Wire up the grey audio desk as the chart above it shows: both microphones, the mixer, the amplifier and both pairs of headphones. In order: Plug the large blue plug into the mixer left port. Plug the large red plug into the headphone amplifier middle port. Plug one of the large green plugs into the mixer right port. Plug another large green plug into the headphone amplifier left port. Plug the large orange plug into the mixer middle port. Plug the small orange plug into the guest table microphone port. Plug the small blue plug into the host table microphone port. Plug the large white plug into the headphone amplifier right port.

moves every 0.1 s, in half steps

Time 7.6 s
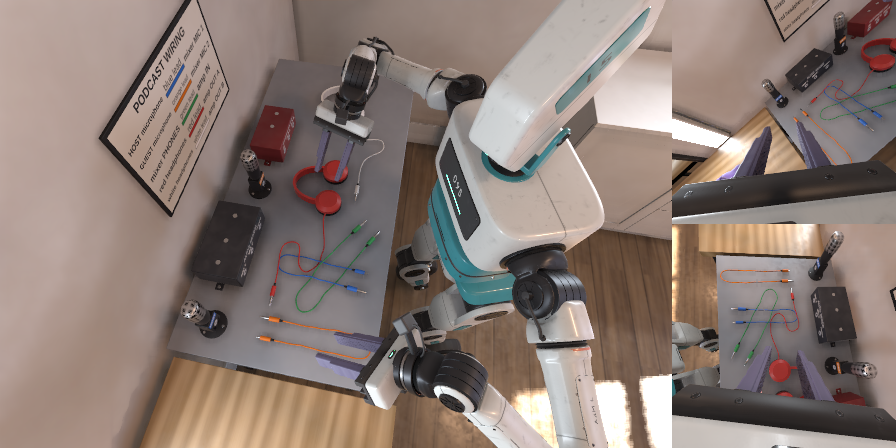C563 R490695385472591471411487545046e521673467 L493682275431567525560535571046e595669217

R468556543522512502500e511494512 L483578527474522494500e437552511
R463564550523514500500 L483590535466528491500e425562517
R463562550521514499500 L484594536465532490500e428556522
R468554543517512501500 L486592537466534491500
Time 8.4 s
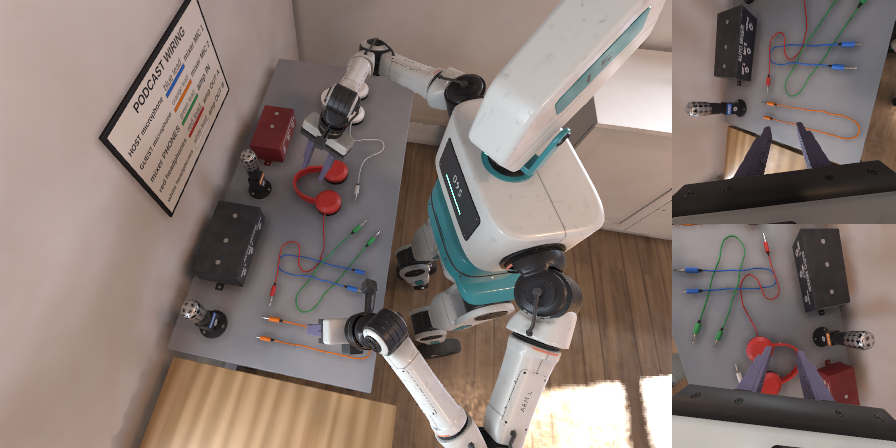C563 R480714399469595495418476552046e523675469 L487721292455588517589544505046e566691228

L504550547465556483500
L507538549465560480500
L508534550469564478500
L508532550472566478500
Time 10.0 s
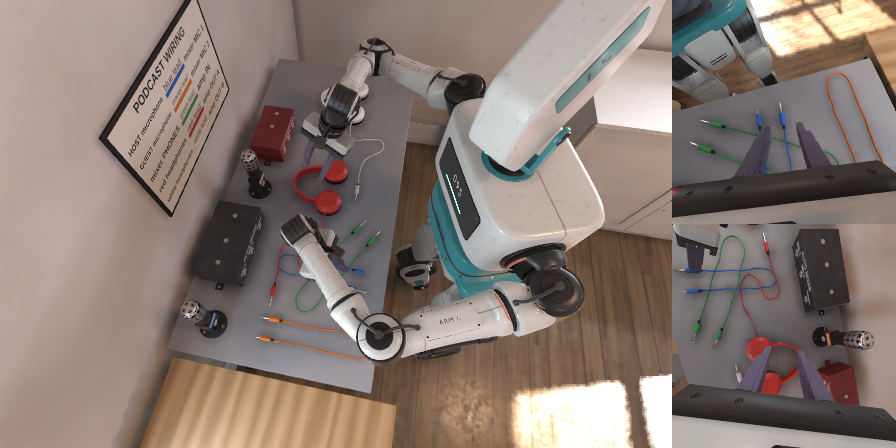C563 R480713399469595495418476552046e523675469 L501746329538592487467500405046e518674277

L508520499
hold
hold
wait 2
L504508498500498500483
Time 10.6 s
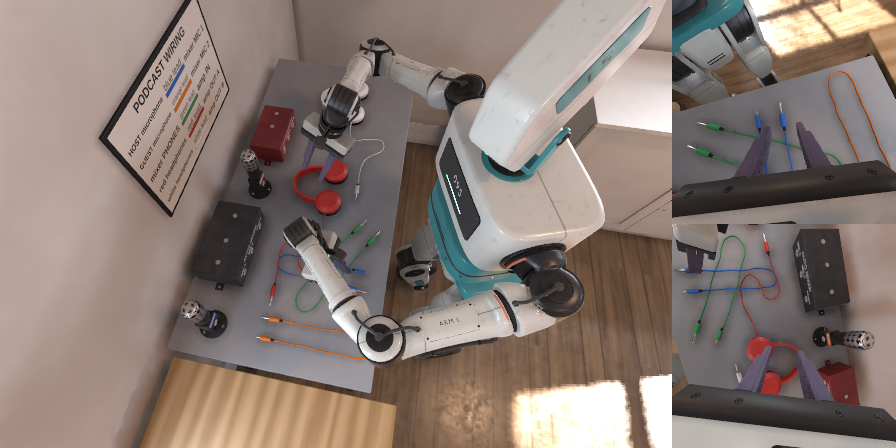C563 R480713399469595495418476552046e523675469 L502748329537592487467500406046e519675276

L510520497
L515534497500496500500
L518542497
L518542497500496500500
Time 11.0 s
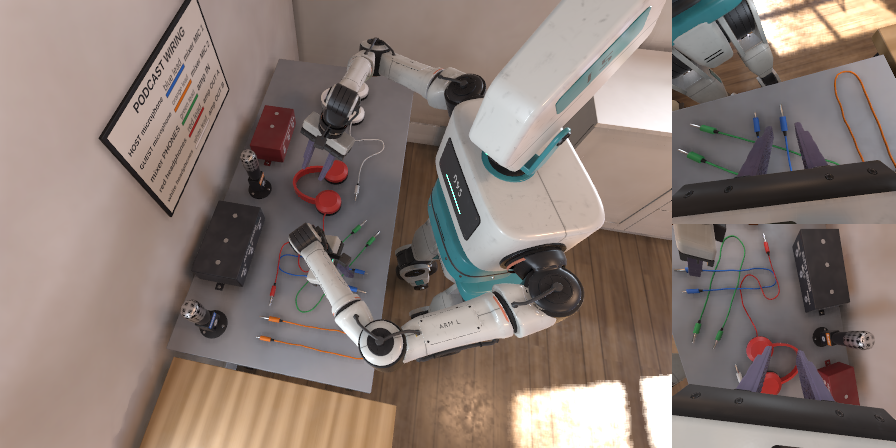C563 R480713399469595495418476552046e524675469 L505754328538592488469500405030e520679274

L515536497
L511528496
L507518498
L506508499
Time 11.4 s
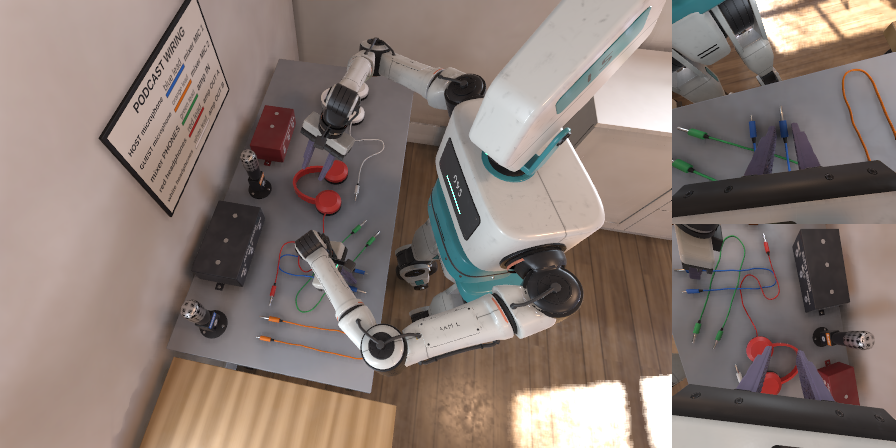C563 R480713399469595495418476552046e524675469 L507761327538592488470500405029e521682273

L503502500
hold
L500500500500500500471
hold
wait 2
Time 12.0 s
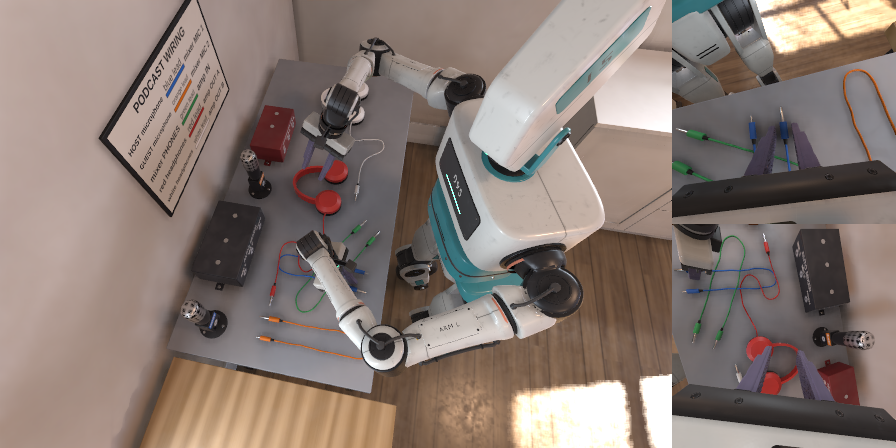C563 R480713399469595495418476552046e523675469 L508761327538592488470500405025e521682273

hold
hold
hold
hold
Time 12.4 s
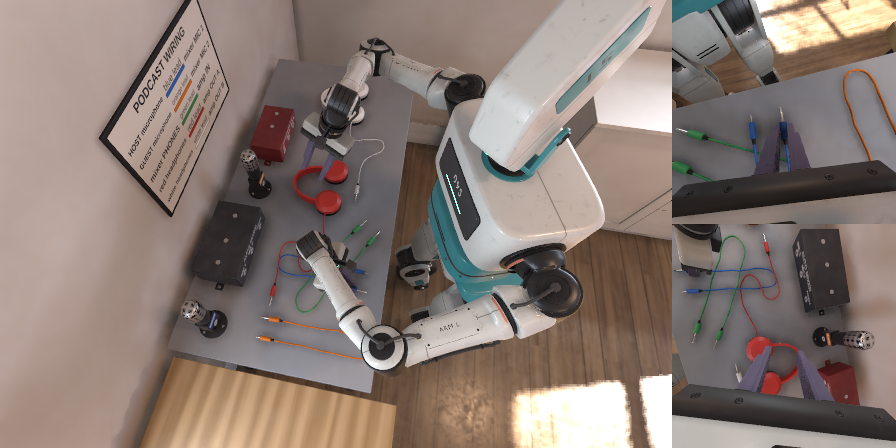C563 R480713399469595495418476552046e523675469 L508761327538592488470500405013e521682273

L498482499
L497462500499498502500
L494444501495488506500
L490432500494476511500
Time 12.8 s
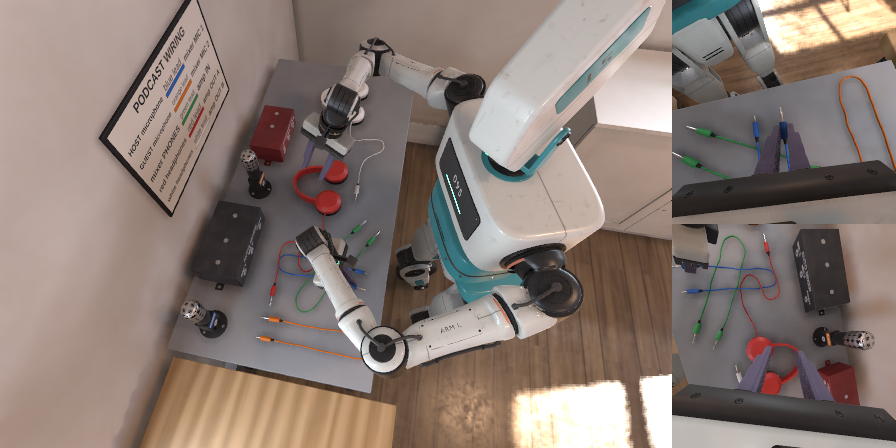C563 R480713399469595495418476552046e523675469 L507754327536593488474498403013e521678271

L483428502492460517500
L478434503488446521500
L475440503490440525500
L473444502492436527500
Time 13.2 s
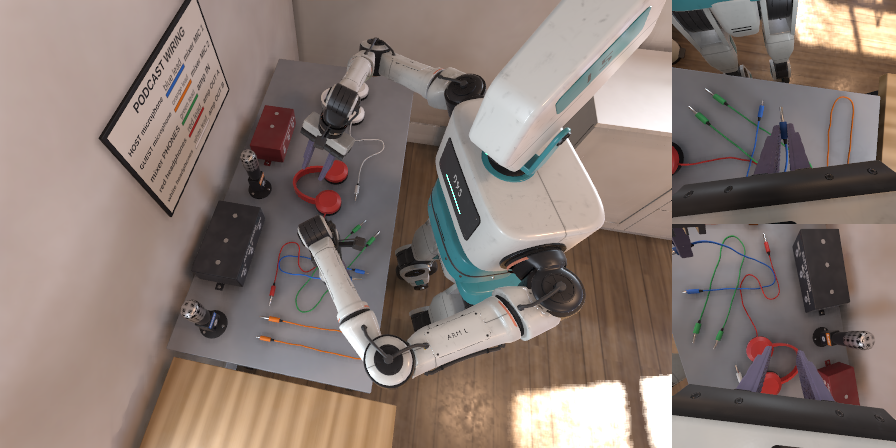C563 R480714399469595495418476552046e524675469 L502739328523597493513490401013e521670266

L472446503494432526500
L472448503498432524500
L470448502501432524500
L472446500503432522500
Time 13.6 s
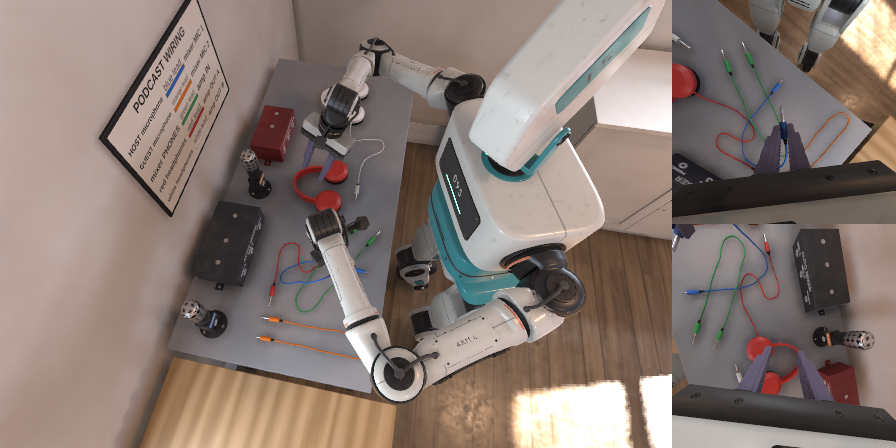C563 R480713399469595495418476552046e524675469 L496727328506600499562496422013e523662260

L472446503507432521500
L471448505509432520500
L467446507512434520500
L463444508515436520500
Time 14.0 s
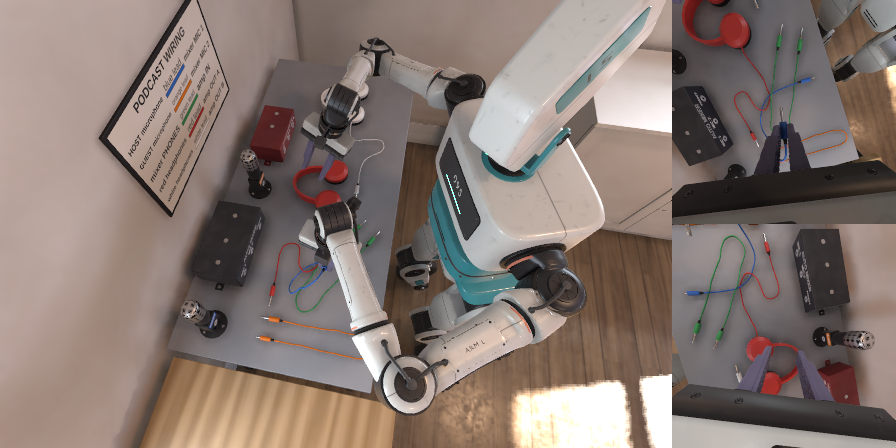C563 R480713399469595495418476552046e524675469 L489714329489599504592512463013e524657257

L457444512516438518500
L454446512517440517500
L455446515522442515500
L453444517524444514500e501476506
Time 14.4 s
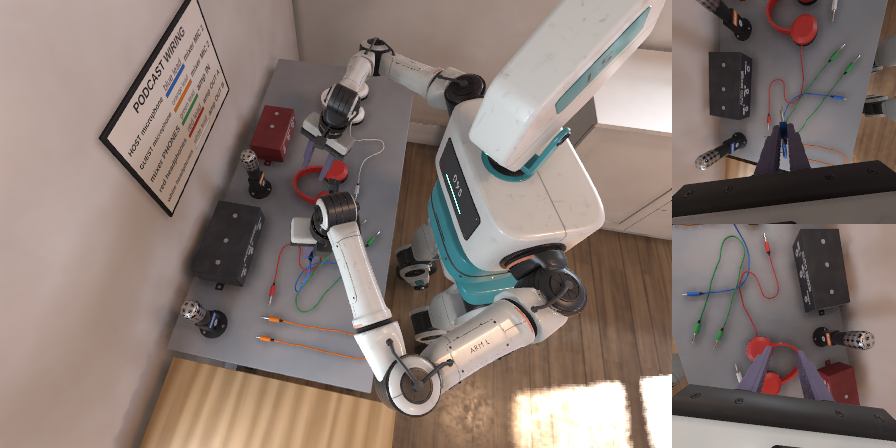C563 R480713399469595495418476552046e523675469 L479702332473596509596526512013e525652257

L452442518524444514500
L451444517527444514500
L451444517530446514500
L452444515531448512500
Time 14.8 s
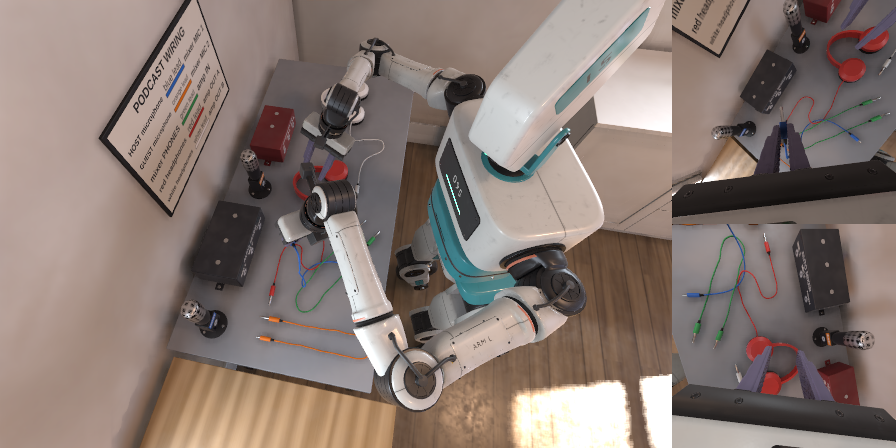C563 R480713399469595495418476552046e523676469 L468689336458590514578527556013e524648259

L453444517534448512500
L452444515535450510500
L452438515534454512500
L451432517533460513500
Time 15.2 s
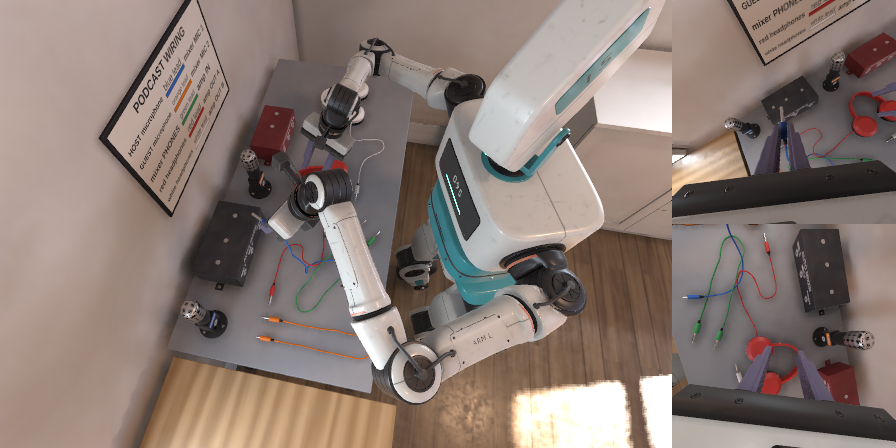C563 R480713399469595495418476552046e523676469 L458676340445582518549513586013e524645262

L452424518530470514500
L453418517524480514500
L455412515516490518500
L458408515511496519500
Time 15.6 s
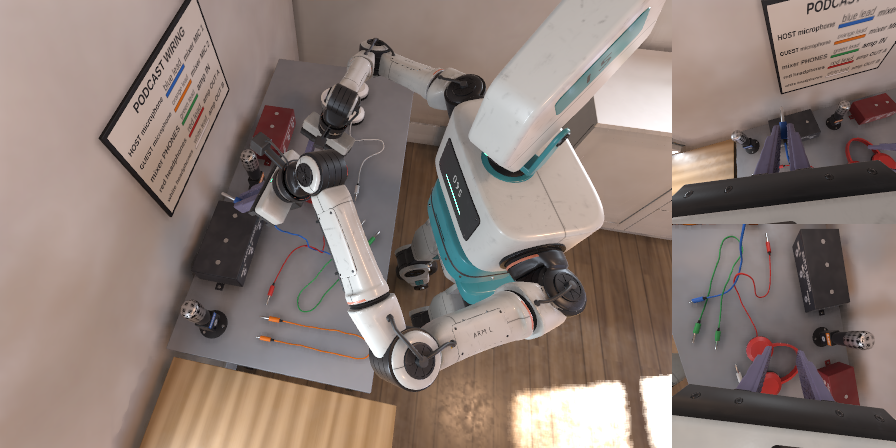C563 R480713399469595495418476552046e523676469 L447658343433571523533501594013e523641267

L459404516508498519500
L460406514506500518500
L464402513505500519500
L470398509505500519500
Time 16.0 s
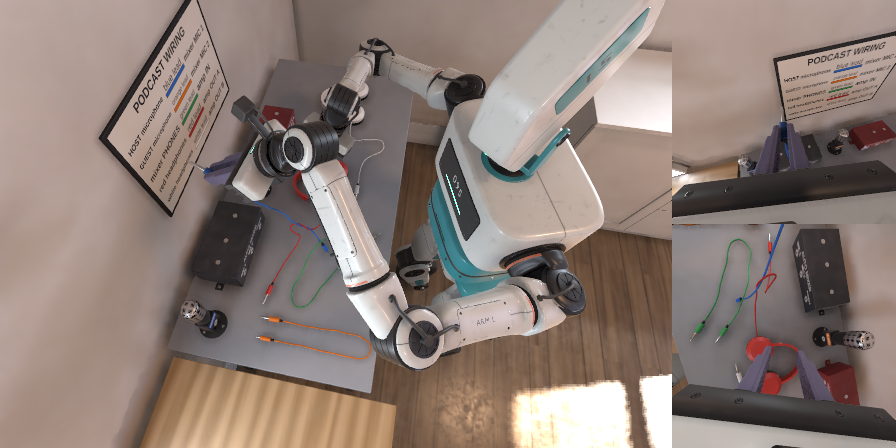C563 R480713399469595495418476552046e523676469 L439640346426562525532500595013e523633273

L477396507505500517500
L483398505504500514500
L488408503504500514500
L490422503504498511500
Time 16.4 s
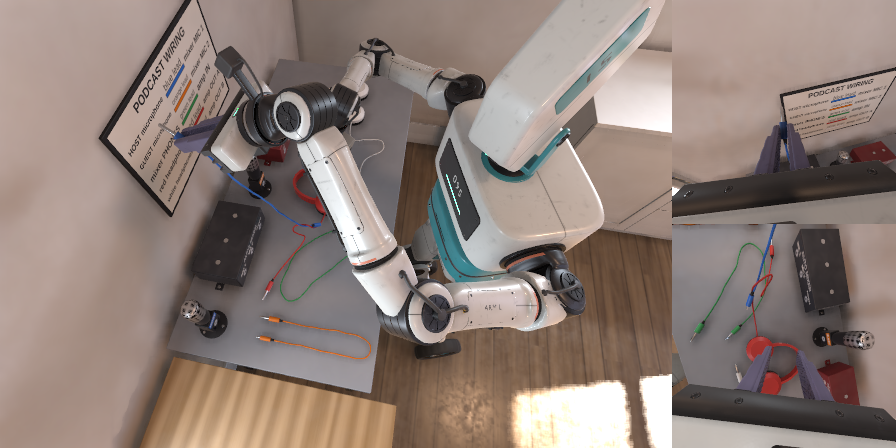C563 R480713399469595495418476552046e523676469 L434615348419551528533500595013e525624280

L494442501504498508500
L497462500502500507500
L498482499
hold
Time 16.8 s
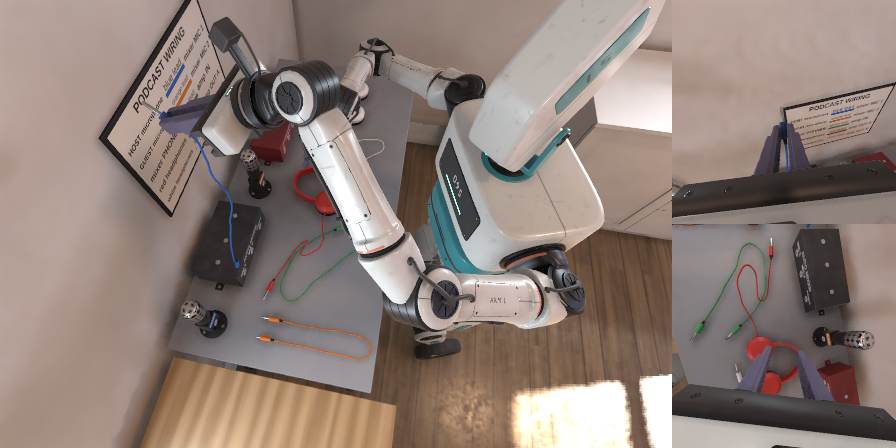C563 R480713399469595495418476552046e523676469 L434605348416547528532500595013e527621283

L499500502
hold
hold
hold
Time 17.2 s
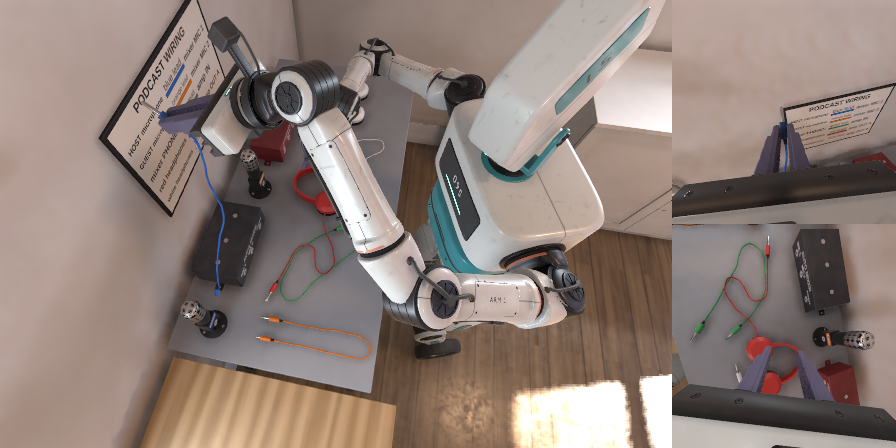C563 R480713399469595495418476552046e523676469 L433605348416547528532500595013e527621283

hold
L502500501
hold
hold
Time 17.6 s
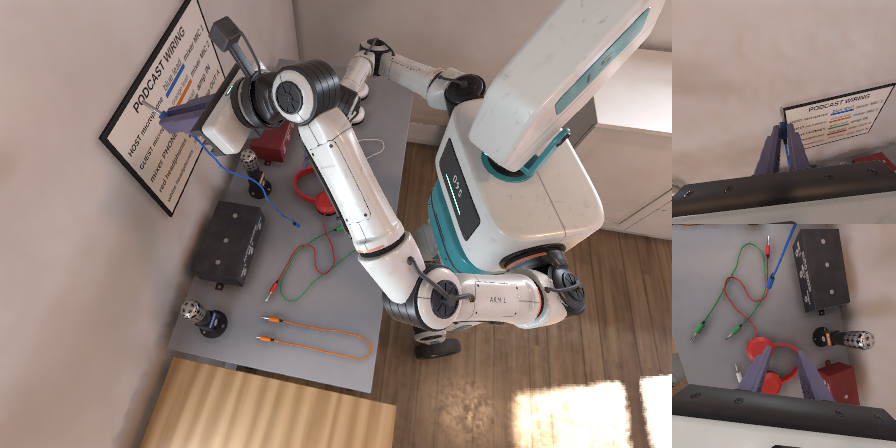C563 R480713399469595495418476552046e523676469 L434605348416547528532500595013e527621283

hold
hold
hold
hold
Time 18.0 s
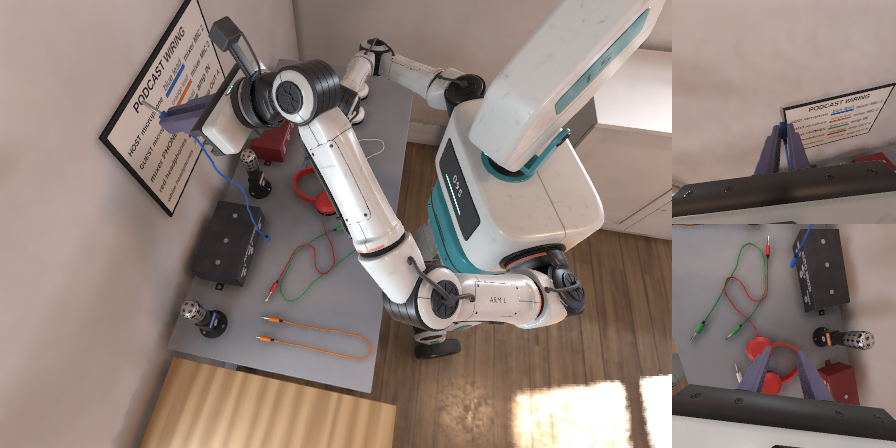C563 R480713399469595495418476552046e523676469 L434605348416547528532500595013e527621283

hold
hold
hold
hold
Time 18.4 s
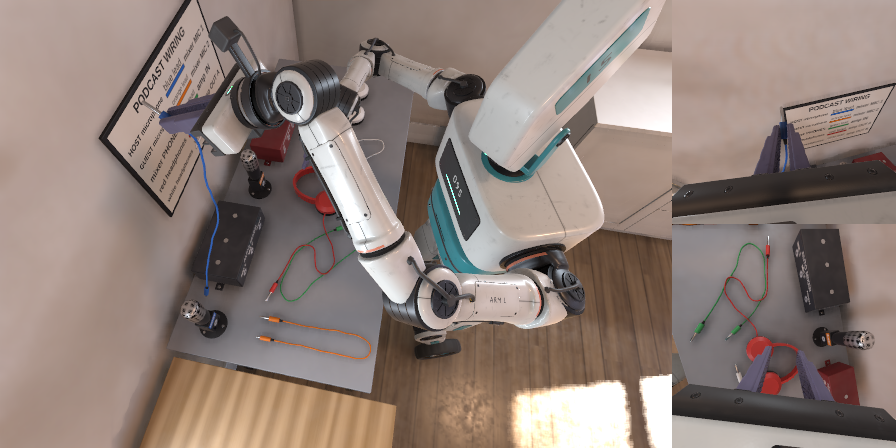C563 R480713399469595495418476552046e523676469 L434605348416547528532500595013e527621283

hold
hold
hold
hold
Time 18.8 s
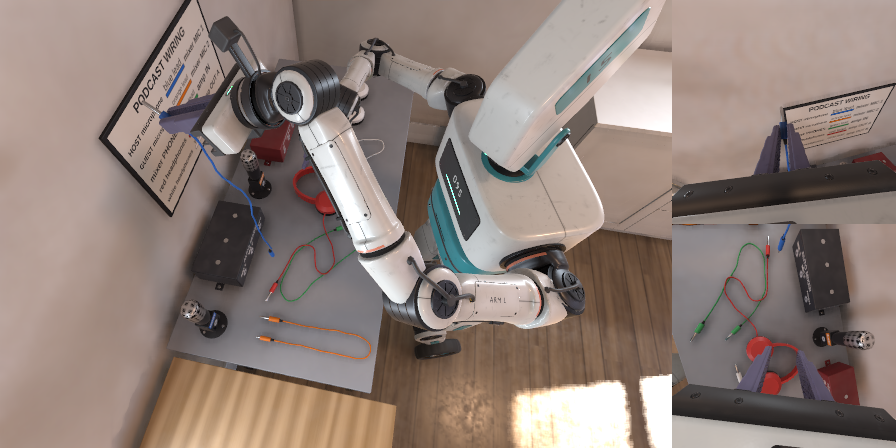C563 R480713399469595495418476552046e523676469 L434605348416547528532500595013e527621283

hold
hold
hold
hold
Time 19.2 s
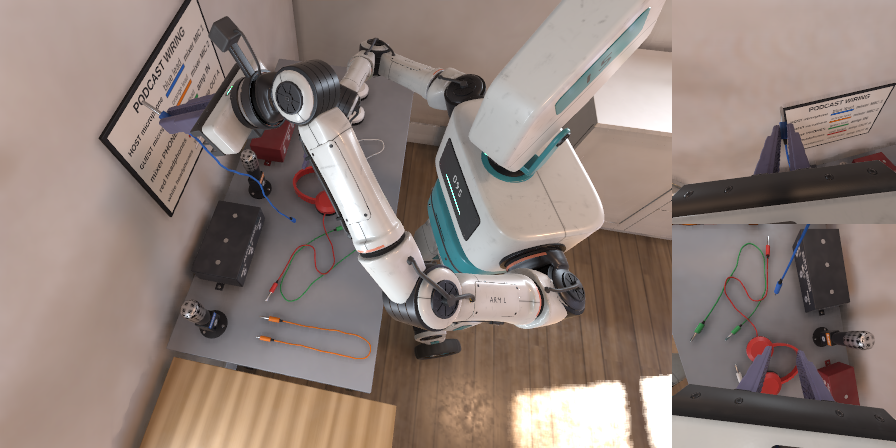C563 R480713399469595495418476552046e523676469 L434605348416547528532500595013e527621283

hold
hold
hold
hold
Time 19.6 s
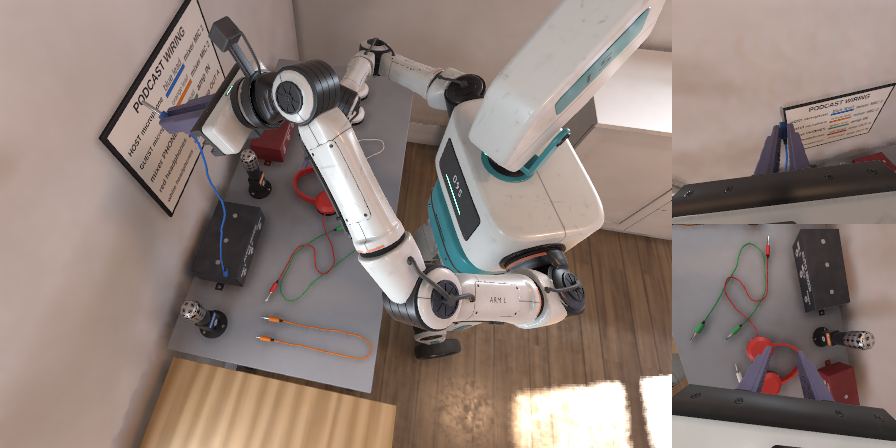C563 R480713399469595495418476552046e523676469 L434605348416547528532500595013e527621283

hold
hold
hold
hold
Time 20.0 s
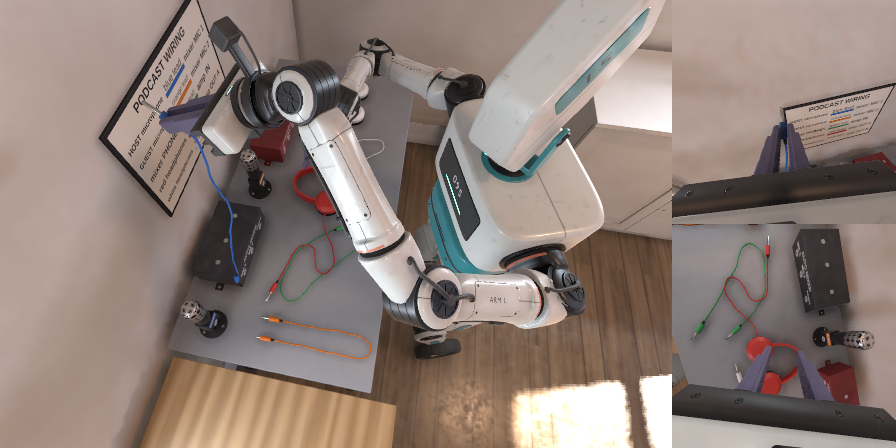C563 R480713399469595495418476552046e523676469 L434605348416547528532500595013e527621283

hold
hold
hold
hold
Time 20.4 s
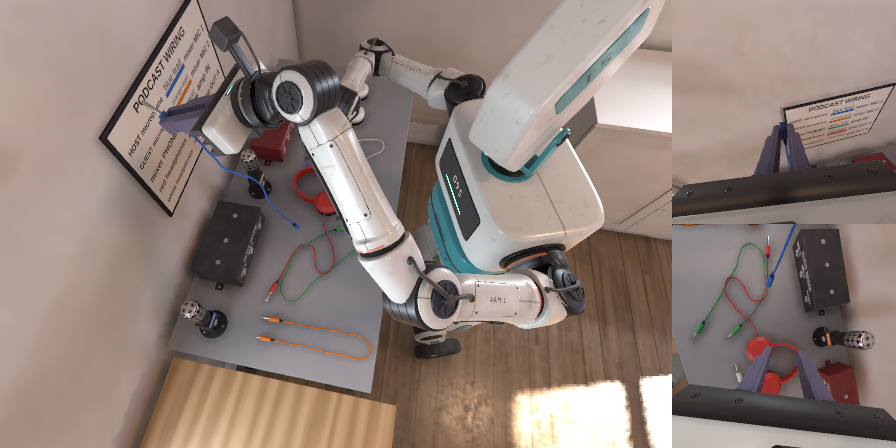C563 R480713399469595495418476552046e523676469 L434605348416547528532500595013e527621283

hold
hold
hold
hold
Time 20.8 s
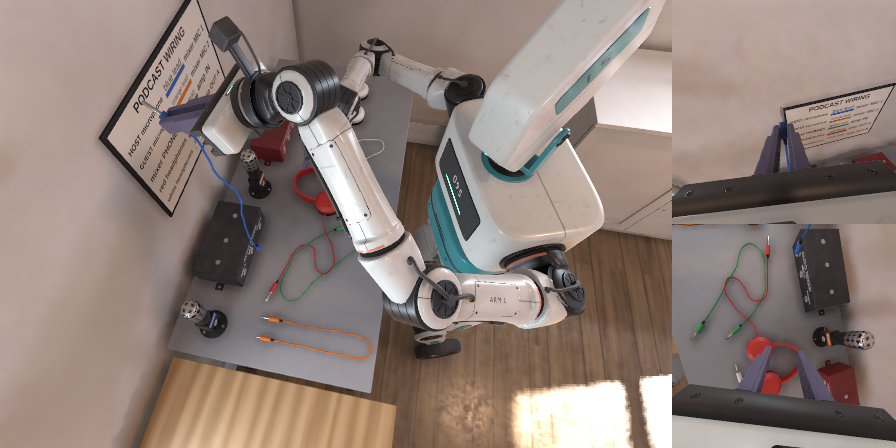C563 R480713399469595495418476552046e523676469 L434605348416547528532500595013e527621283

hold
hold
hold
hold
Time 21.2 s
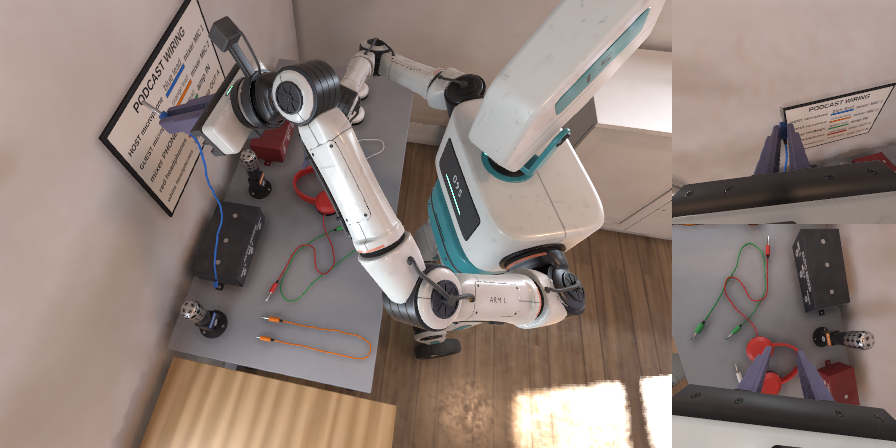C563 R480713399469595495418476552046e523676469 L434605348416547528532500595013e527621283

hold
hold
hold
hold
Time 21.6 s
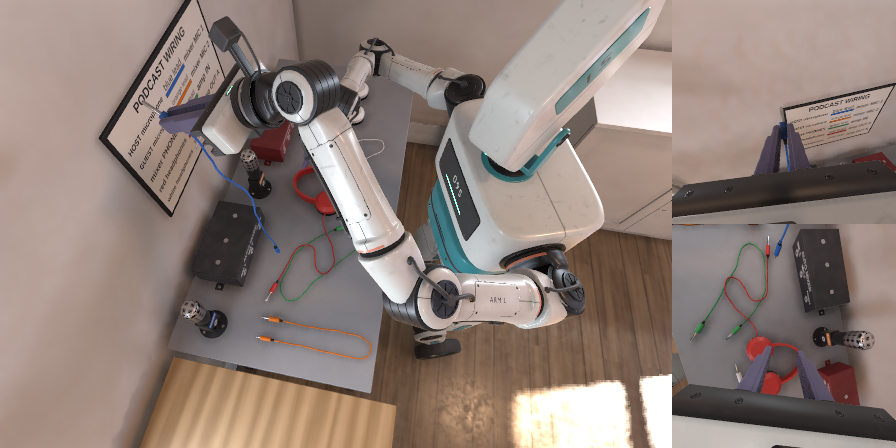C563 R480713399469595495418476552046e523676469 L434605348416547528532500595013e527621283

hold
hold
hold
hold
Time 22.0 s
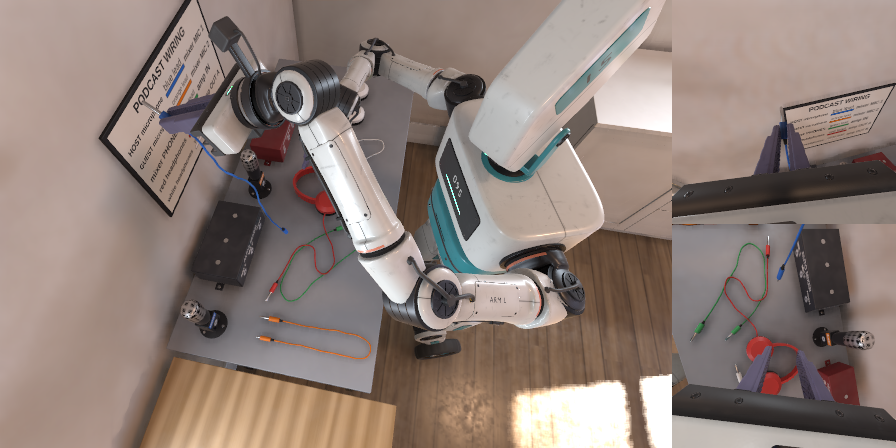C563 R480713399469595495418476552046e523676469 L434605348416547528532500595013e527621283

hold
hold
hold
hold
